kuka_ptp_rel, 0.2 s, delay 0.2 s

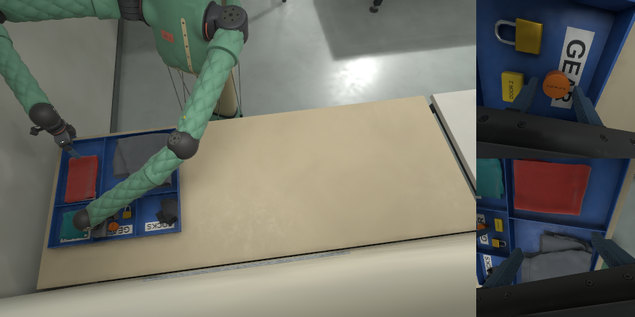R joints 111 53 -117 114 -90 70 -78, 742 -267 246, 15 2 -99, -67 -73 -11, 110. L joints 84 4 -108 46 -82 72 -23, 1002 -43 33, 0 0 -100, 90 43 0, 56. Torso joints 721. Base. Camera 917 597 1237, -34 -15 -93, -35 94 -2

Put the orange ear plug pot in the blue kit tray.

R: PTP_REL {A1 -0.10, A2 -0.02, A3 -0.04, A4 -0.04, A5 -0.07, A6 -0.08, A7 0.00}
L: PTP_REL {A1 1.23, A2 0.44, A3 0.15, A4 1.04, A5 0.48, A6 0.82, A7 0.39}
SET_torso({t1 1.1})
